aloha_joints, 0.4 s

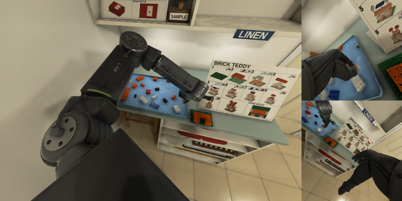R joints 5 98 29 142 101 -72 35, 351 -241 295, 0 0 -100, 92 39 0, 81, tips 13 -10 103, 18 89 104, 3 90 105, -11 90 102, -24 88 86. L joints 105 33 -122 108 60 -81 120, 537 172 86, 0 1 -100, -78 -63 -1, 1, tips 12 -31 104, 13 -53 105, 5 -37 54, -8 -34 49, -18 -33 44. Torso joints 633. Base. Head 43 49. Camera 110 53 541, 48 45 -75, 68 -73 0
[1.828, 0.581, -2.122, 1.889, 1.041, -1.411, 2.101, 0.02, 0.012, -0.031, 0.104, 0.013, -0.053, 0.105, 0.005, -0.037, 0.054, -0.008, -0.034, 0.049, -0.018, -0.033, 0.044, 0.079, 1.715, 0.500, 2.474, 1.757, -1.257, 0.615, 1.00, 0.013, -0.010, 0.103, 0.018, 0.089, 0.104, 0.003, 0.090, 0.105, -0.011, 0.090, 0.102, -0.024, 0.088, 0.086, 0.633, 0.000, 0.000, 0.000, 0.749, 0.849]

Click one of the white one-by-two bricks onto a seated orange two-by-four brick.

[1.771, 0.389, -2.042, 1.885, 1.018, -1.418, 2.084, 0.00, 0.017, -0.059, 0.089, 0.019, -0.024, 0.090, 0.005, -0.038, 0.053, -0.008, -0.035, 0.048, -0.018, -0.035, 0.043, 0.079, 1.714, 0.499, 2.474, 1.757, -1.257, 0.615, 1.00, 0.013, -0.010, 0.103, 0.018, 0.089, 0.104, 0.003, 0.090, 0.105, -0.011, 0.090, 0.102, -0.024, 0.088, 0.086, 0.633, 0.000, 0.000, 0.000, 0.747, 0.849]
